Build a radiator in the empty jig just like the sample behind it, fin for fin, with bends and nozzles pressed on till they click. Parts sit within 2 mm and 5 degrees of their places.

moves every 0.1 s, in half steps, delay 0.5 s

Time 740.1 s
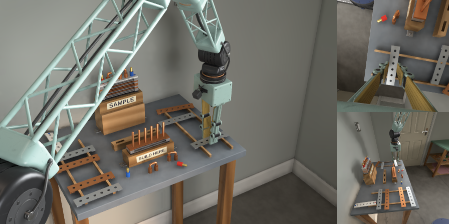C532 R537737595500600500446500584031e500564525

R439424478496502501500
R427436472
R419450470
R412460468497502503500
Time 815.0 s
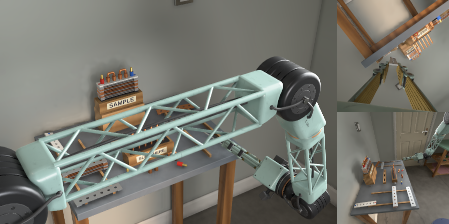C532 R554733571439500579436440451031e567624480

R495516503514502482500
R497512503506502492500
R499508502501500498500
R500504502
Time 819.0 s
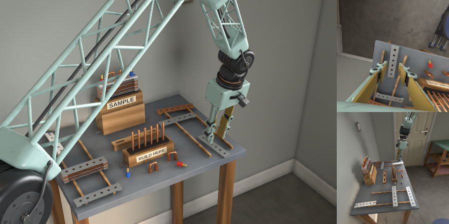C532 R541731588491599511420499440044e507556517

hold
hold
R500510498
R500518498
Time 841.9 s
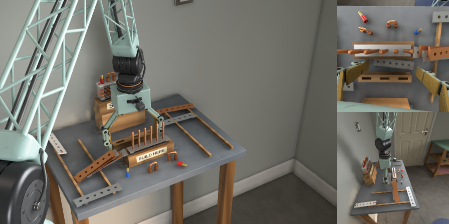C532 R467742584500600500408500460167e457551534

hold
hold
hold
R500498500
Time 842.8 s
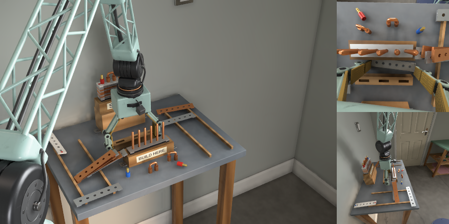C532 R467744584500600500408500460155e457552535

R571450547
R590466550
R600478546
R604486541
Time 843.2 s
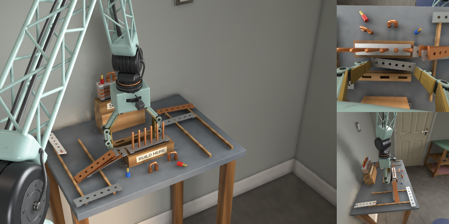C532 R467736586501600501408501460155e457546531

R607490534501504498500
R607498524501526498500
R606502513503550497500
R599504503503562495500
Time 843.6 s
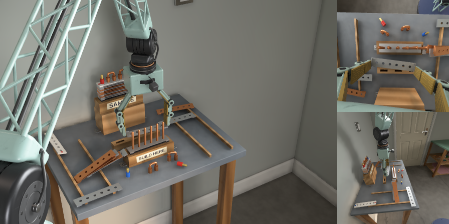C532 R483726595499600499408499460155e468546529

R593506494501564496500
R587510485501566496500
R583512478501566498500
R576516467501566498500
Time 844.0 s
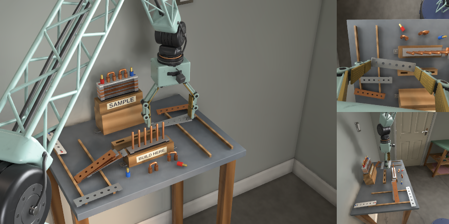C532 R506724602499600498404498473155e481553528

R573520460500566498500
R570524448500564498500
R564532443500560498500
R550546445500546498500
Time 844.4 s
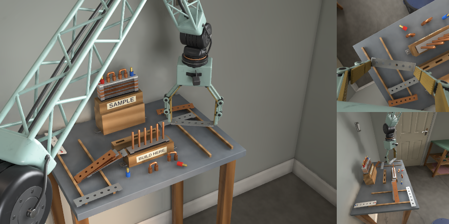C532 R526725600499600499402499522155e493557525

R534556455500530498500
R517554475
R506544492
R500526500499500496500
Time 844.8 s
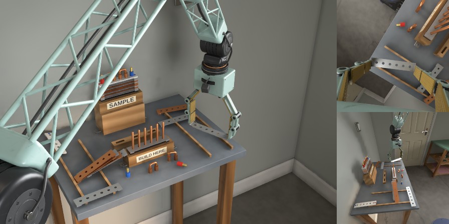C532 R541730591499600500425499566155e504559520

R500514500500502498510
hold
hold
hold
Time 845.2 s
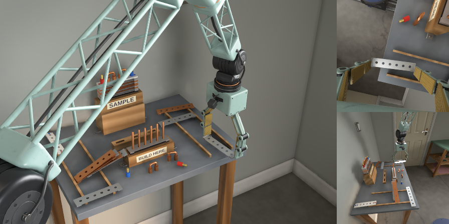C532 R548741583499600500439499579155e510565520

R500498500
R500486500
R500470498500500502500
R501458498502506510500
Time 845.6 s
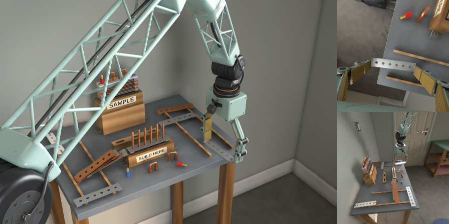C532 R548744583500600500440500580164e510567521

R504454493503514522460
R514462480503526536460
R521472466505532548460
R526488461509536555460
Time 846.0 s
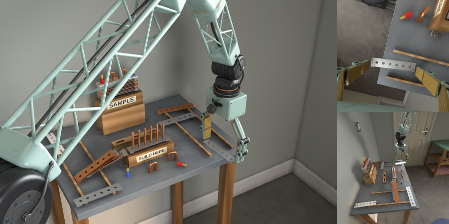C532 R548742583500600500440500580165e509564520

R527496460510536557460
R528504462510536559460
R526508463510536559460
R526508463512538557460
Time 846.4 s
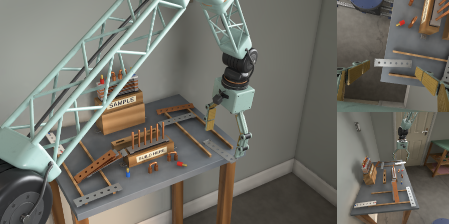C532 R549733580483599503453489587150e520563512

R524512463512538557463
R524514463512538557500
R526516465512538557500
R524518463512538557500
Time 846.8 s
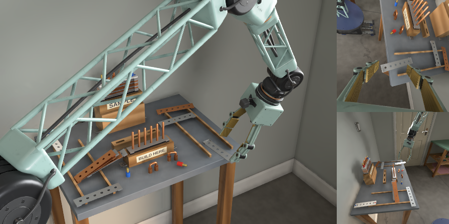C532 R555733571450585517485472595092e542577499

R525522465512540557500
R523526466511540555500
R521530468511540555500
R515540476511538555500
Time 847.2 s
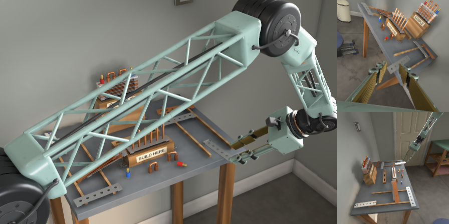C532 R560735564430560538523469592048e560596485

R509548486510536551500
R498540500509530539500
R490526511509522527500
R482512521
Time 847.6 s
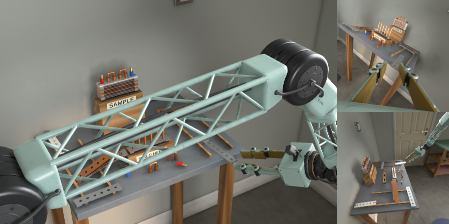C532 R565739556426529561558480579048e572619471

R481504525501504506500
R486500518
R492502510
hold
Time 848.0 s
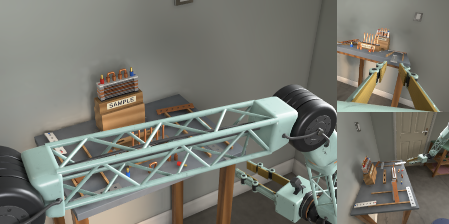C532 R566748555437503577577498563048e575639466

hold
hold
R490500511
R481500523
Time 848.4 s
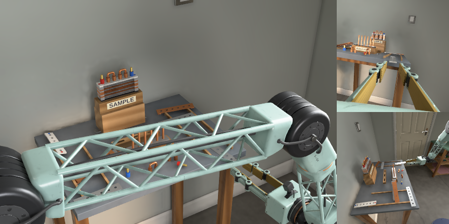C532 R563749559439500579579500561048e573641469

R476500530
R478498528
R484500520
R491500513500500498474
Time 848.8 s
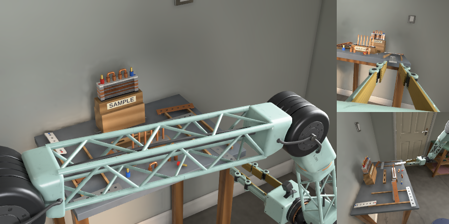C532 R563749559439500580580500561048e572641470

R497500505
hold
hold
hold
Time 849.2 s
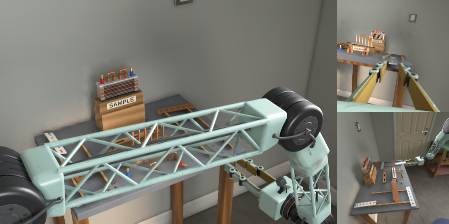C532 R558748565439500579579500561048e570640475

hold
hold
hold
hold
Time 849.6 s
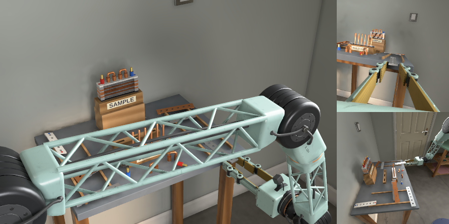C532 R557749566439500579579500561048e569639476

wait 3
R500498500
R500486500
R500476500501500498500
R500476500513500485500
R500482500524498470500
R500486500533498459500
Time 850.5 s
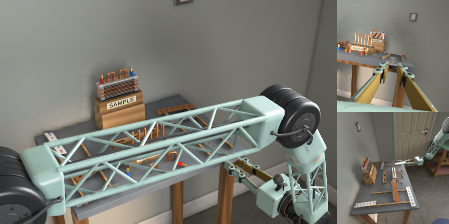C532 R557749566439500579579500561031e569639476

R500484500538500452500
R499484502537500450500
R499484502537500450500
R498486500538498452500
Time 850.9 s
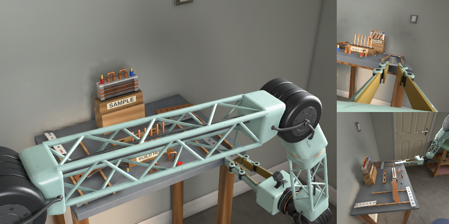C532 R557744566440500580579489560031e570634476

R500488500538498452500
R499488502539498449500
R499486502539500449500
R499486502538500452500
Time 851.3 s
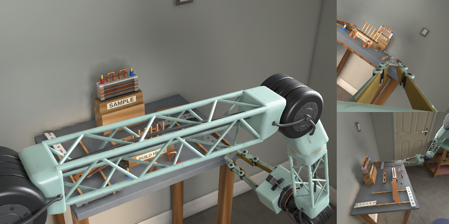C532 R557741567440500580567446551031e570631476

R499488502538500452500
R497488505539500449500
R497488505539500449500
R497488505537500450500
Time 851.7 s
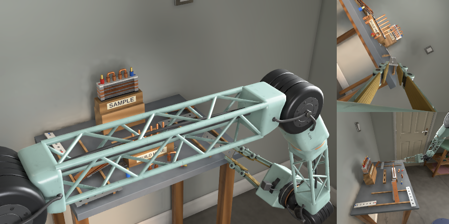C532 R556738567439500579539413530031e569629477

R495490505537500450500
R493490506537500450500
R494492508539500449500
R494492510539498449500
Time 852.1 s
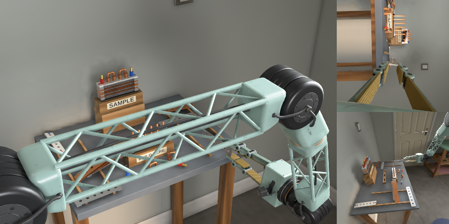C532 R556735568439500579503400502031e569626477

R492496510537498450500
R492500510537500450500
R492504510540502451500
R494508510540502451500
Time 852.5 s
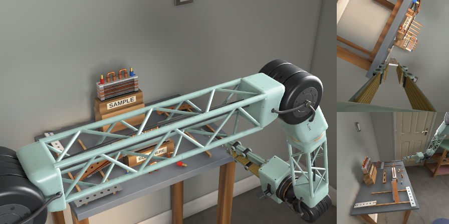C532 R555733569440500580465410474031e568623478

R494510508537500450500
R495512505535500450500
R495514505532502455500
R497516505525502469500
